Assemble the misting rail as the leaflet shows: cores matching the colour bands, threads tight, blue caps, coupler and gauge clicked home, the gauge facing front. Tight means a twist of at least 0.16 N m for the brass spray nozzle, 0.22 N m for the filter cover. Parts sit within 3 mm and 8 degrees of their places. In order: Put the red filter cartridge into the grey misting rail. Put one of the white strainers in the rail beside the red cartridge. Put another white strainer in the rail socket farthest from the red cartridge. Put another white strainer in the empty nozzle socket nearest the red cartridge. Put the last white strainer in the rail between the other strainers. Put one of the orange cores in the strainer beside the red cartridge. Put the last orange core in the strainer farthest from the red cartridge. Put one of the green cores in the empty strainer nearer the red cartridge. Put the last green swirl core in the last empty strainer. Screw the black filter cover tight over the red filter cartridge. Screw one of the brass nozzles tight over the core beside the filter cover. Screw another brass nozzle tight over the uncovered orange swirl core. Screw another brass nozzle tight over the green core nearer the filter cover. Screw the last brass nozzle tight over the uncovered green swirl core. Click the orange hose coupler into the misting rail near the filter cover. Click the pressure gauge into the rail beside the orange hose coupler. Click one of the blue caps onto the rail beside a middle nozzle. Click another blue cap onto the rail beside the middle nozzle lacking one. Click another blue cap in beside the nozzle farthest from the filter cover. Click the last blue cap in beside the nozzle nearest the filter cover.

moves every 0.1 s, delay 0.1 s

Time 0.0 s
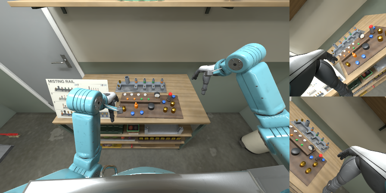C548 R569583350500600500496500600096t515488623i523605624m506606625e607577279 L460600321500600500504500400096t515512623i521394624m504394625e445608257 E498548

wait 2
Ri501500500
Ri502500500m501500500
Rm502500500
Rm502500500
hold
Ri501500500
hold
Ri501498501
R504502498t500505501i500491501m500494500 L497507502e490502496
R511506496t500511501i500486501m500488500 L492519505e474504491
R519518493500499500500t500511501i500488500m500488500 L485533505e458506482
R524533491500498500500t500513500i500490499m500488500 L478544504e455506471
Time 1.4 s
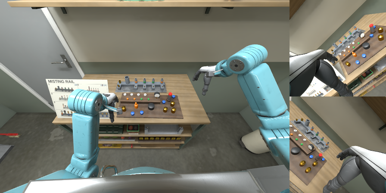C548 R571584349500600500496500600091t515493624i524597626m506601625e609577277 L459603322500600500504500400096t515512623i521394624m504394625e440609255 E498548

R521539492500498500500t500512500i500489500m500488500 L473549500e464505461
R514535494500498500500t500512500i500488500m500488500 L471549494e473503456
R506523497t500513500i500487500m500488500 L470548489
R502510499t500511500i500495500m500488500 L469547484
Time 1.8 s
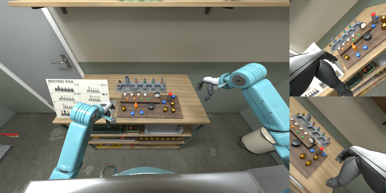C548 R579598346500600500493500600062t515508624i524583625m506586625e614581265 L448623322500600500504500400096t515512623i521394624m504394625e425611241 E498548

Rt500509500i500495500m500495500 L468544480
Rt500502500i500497500m500495500 L467541476
Rt500502500 L467538471
Rt500503500m500497500 L468535468
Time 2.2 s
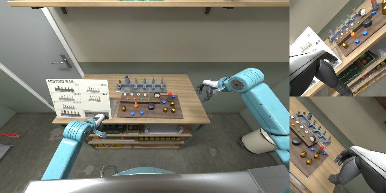C548 R580601346500600500493500600042t515518624i524575625m506576625e614581263 L435641314500600500504500400096t515512623i521394624m504394625e416609222 E498548

Rt501513498i499494499m500493498 L468532465
Rt500502500i500499500m500498500 L468530462
Rt500499500i500501500m500501500 L468527459
L469524457
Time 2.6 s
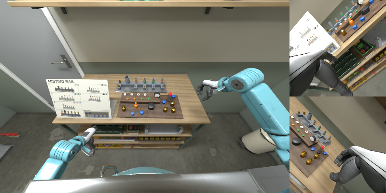C548 R580601346500600500493500600029t516526624i523570625m506570624e614581263 L422655300500600500504500400096t515512623i521394624m504394625e408601204 E498548

L470520456
L471518454
Rt500499500 L472515452
L473513451
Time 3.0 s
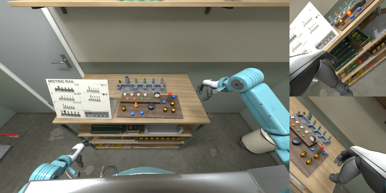C548 R580601346500600500493500600037t515521624i524573625m506573625e614581263 L409664281500600500504500400096t515512623i521394624m504394625e402589190 E498548

L476509456
L481506464
L488503477
L495502490
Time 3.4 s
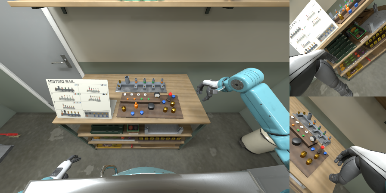C548 R580601346500600500493500600038t515521624i524573625m506573625e614581263 L399668263500600500504500400096t515512623i521394624m504394625e398576182 E498548

hold
hold
hold
L501501500
Re500503502 L500504500e500504500
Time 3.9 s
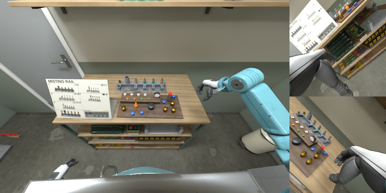C548 R580601346500600500493500600038t515521624i524573625m506573625e614581263 L398669260500600500504500400096t515512623i521394624m504394625e397574181 E498548

R500499501e501505504 L500508500e499507501
Re501508506 L500512500e499511501
Re502509507 L500514500e500513501
Re502511508 L500517500e500516501
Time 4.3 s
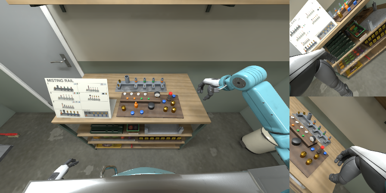C548 R580598345500600500493500600038t515520624i524573625m506573625e615580264 L398669259500600500504500400096t515512623i521394624m504394625e397574181 E498548

Re502512509 L500519500e500517501
Re502513510 L500520500e500518502
Re502513510 L500520500e500519502
Re502513511 L500520500e500518501
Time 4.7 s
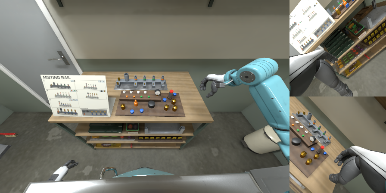C548 R580590344500600500493500600038t515520624i524573625m506573625e615578266 L398669258500600500504500400096t515512623i521394624m504394625e397573180 E498548

Re502512511 L500519500e500518501
R500500500e501511510 L500517500e500515501
Re500509508 L500514500e500513501
R500501500e500507506 L500510500e500510501
